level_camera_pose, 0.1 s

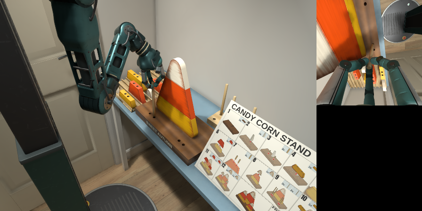R -32 551 823, 10 99 5, -99 9 12, 6, tips 0 -10 151, 10 6 151, -10 6 151. Base. Camera 780, -1 63 78, 100 2 0
R492638456510599505401509512006t500500500i500500500m500500500 B500500500

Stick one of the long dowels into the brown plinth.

R492639455510599505401509512002t500516491i479489486m521490486
